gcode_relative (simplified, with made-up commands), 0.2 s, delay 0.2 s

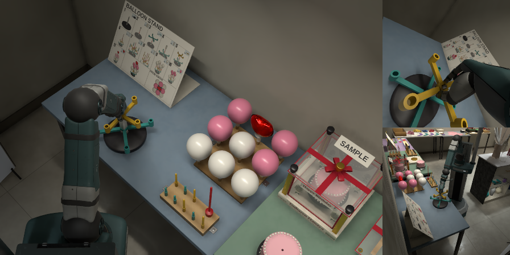R 621 -43 151, 2 -7 -100, 100 -1 2, 15, tips 16 27 124, 16 68 125, 7 45 63. Base. Camera -472 -288 1597, 58 -2 -82, -2 -100 1

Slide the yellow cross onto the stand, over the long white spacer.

G91 G1 X0.9 Y0.3 Z-3.2 A0.0 B0.0 C0.0 S0.0
